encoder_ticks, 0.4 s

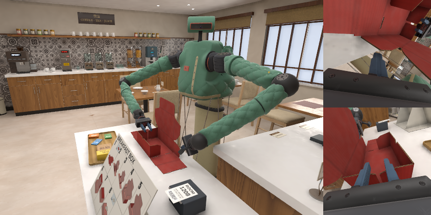R joints 56 46 -97 114 -128 -4 2, 609 38 933, 25 94 -24, 97 -26 0, 35. L joints 76 69 -113 103 -38 56 -13, 573 346 910, -26 -77 -58, -8 -58 81, 0. Torso joints 835. Base. Camera 1374 1092 1499, -62 -73 -29, -76 64 0
2684,2569,946,3340,592,2004,2072,35,2917,2838,759,3223,1612,2685,1899,0,835,0,0,2048

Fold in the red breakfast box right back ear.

2683,2566,938,3336,595,2010,2076,37,2982,2749,732,3179,1518,2718,2064,0,834,0,0,2048
